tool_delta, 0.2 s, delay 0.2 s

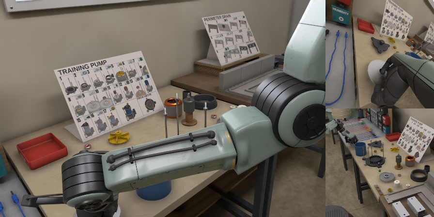R -186 489 447, -13 99 -3, -2 3 100, 23, tips 22 27 129, 23 85 132, 8 53 84, -13 49 75. Base. Camera 516, -2 40 91, 100 6 0

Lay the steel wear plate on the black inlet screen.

R498506477499500494485t500506498i501491496m500500500r500501499 B500500500
